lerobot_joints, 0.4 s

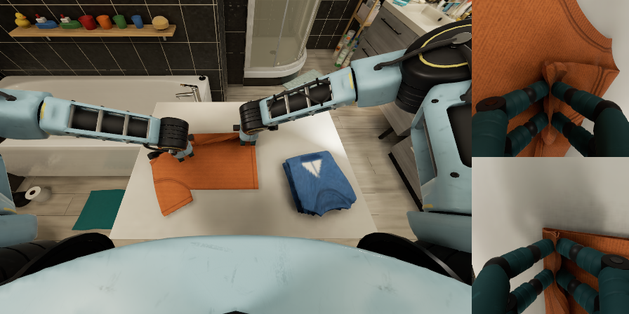R joints 107 17 -126 105 66 -56 -81, 508 -43 25, 47 0 -88, -88 -1 -47, 0, tips 18 -3 129, 19 13 129, -19 13 129, -19 -3 130. L joints 104 45 -125 127 -124 77 123, 438 202 25, 40 24 -89, 75 48 47, 0, tips 18 8 130, 19 -9 130, -19 -9 130, -19 8 130. Torso joints 674. Base. Head 0 60. Camera 120 1 517, 50 0 -87, 0 -100 0
{"right_j1.pos": 106.7, "right_j2.pos": 16.8, "right_j3.pos": -125.9, "right_j4.pos": 105.3, "right_j5.pos": 65.6, "right_j6.pos": -56.4, "right_j7.pos": -80.8, "right_grip.pos": 0, "right_thumb_x.pos": 18.2, "right_thumb_y.pos": -3.3, "right_thumb_z.pos": 129.2, "right_index_x.pos": 18.6, "right_index_y.pos": 12.7, "right_index_z.pos": 129.4, "right_middle_x.pos": -18.6, "right_middle_y.pos": 12.8, "right_middle_z.pos": 129.5, "right_ring_x.pos": -18.6, "right_ring_y.pos": -3.3, "right_ring_z.pos": 129.7, "left_j1.pos": 103.9, "left_j2.pos": 44.6, "left_j3.pos": -125.1, "left_j4.pos": 127.3, "left_j5.pos": -123.8, "left_j6.pos": 77.0, "left_j7.pos": 122.7, "left_grip.pos": 0, "left_thumb_x.pos": 18.0, "left_thumb_y.pos": 7.8, "left_thumb_z.pos": 130.3, "left_index_x.pos": 18.6, "left_index_y.pos": -8.7, "left_index_z.pos": 130.4, "left_middle_x.pos": -18.6, "left_middle_y.pos": -8.7, "left_middle_z.pos": 130.0, "left_ring_x.pos": -18.6, "left_ring_y.pos": 7.9, "left_ring_z.pos": 129.8, "t1.pos": 674.4, "forward.pos": 0.0, "left.pos": 0.0, "turn_left.pos": 0.0, "pan.pos": 0.0, "tilt.pos": 60.0}

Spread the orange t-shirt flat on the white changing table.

{"right_j1.pos": 106.8, "right_j2.pos": 16.9, "right_j3.pos": -125.9, "right_j4.pos": 105.5, "right_j5.pos": 65.6, "right_j6.pos": -56.4, "right_j7.pos": -80.8, "right_grip.pos": 29, "right_thumb_x.pos": 18.2, "right_thumb_y.pos": -23.5, "right_thumb_z.pos": 130.7, "right_index_x.pos": 18.6, "right_index_y.pos": 23.2, "right_index_z.pos": 131.3, "right_middle_x.pos": -18.6, "right_middle_y.pos": 23.2, "right_middle_z.pos": 131.3, "right_ring_x.pos": -18.6, "right_ring_y.pos": -24.5, "right_ring_z.pos": 130.8, "left_j1.pos": 104.0, "left_j2.pos": 44.6, "left_j3.pos": -125.1, "left_j4.pos": 127.3, "left_j5.pos": -123.8, "left_j6.pos": 77.0, "left_j7.pos": 122.8, "left_grip.pos": 29, "left_thumb_x.pos": 18.7, "left_thumb_y.pos": 23.5, "left_thumb_z.pos": 130.9, "left_index_x.pos": 18.6, "left_index_y.pos": -23.5, "left_index_z.pos": 130.6, "left_middle_x.pos": -18.6, "left_middle_y.pos": -23.6, "left_middle_z.pos": 130.7, "left_ring_x.pos": -18.6, "left_ring_y.pos": 23.7, "left_ring_z.pos": 130.5, "t1.pos": 674.4, "forward.pos": 0.2, "left.pos": 0.1, "turn_left.pos": 0.0, "pan.pos": 0.0, "tilt.pos": 60.0}
